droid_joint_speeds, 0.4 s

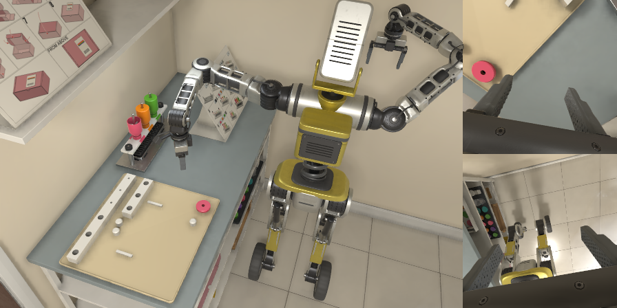R joints 144 40 -112 101 -48 98 -124, 366 -171 415, 0 0 -100, 0 -100 0, 110. L joints 106 76 78 110 -92 -85 -67, -188 504 164, 1 0 -100, 87 50 1, 74. Torso joints 424. Base. Camera -1164 14 1250, 69 20 -70, 30 -95 2

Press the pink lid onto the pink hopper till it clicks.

[0.00, 0.00, 0.00, 0.00, 0.00, 0.00, 0.00, 0.00, 0.11, 0.59, 0.09, 0.06, 0.24, 0.14, -0.65, 0.32, 0.000, 0.000, 0.000, 0.000]
